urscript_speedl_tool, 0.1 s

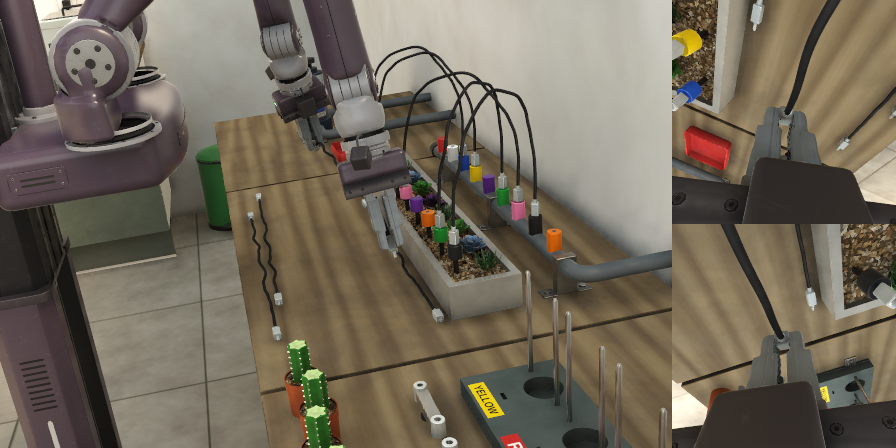R 23 462 1067, 14 97 -21, 99 -12 9, 11. L -99 442 1550, 13 95 27, -93 21 -30, 11. Base. Camera 589, -5 37 93, 99 12 0

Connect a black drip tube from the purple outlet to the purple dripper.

speedl(in_tool([-0.002, 0.006, -0.008, -0.02, 0.09, 0.02]), a=5) # right
rq_move(255) # right
speedl(in_tool([0.003, -0.008, -0.017, 0.04, 0.09, -0.04]), a=5) # left
rq_move(255) # left
set_base([0.000, 0.000, 0.00])
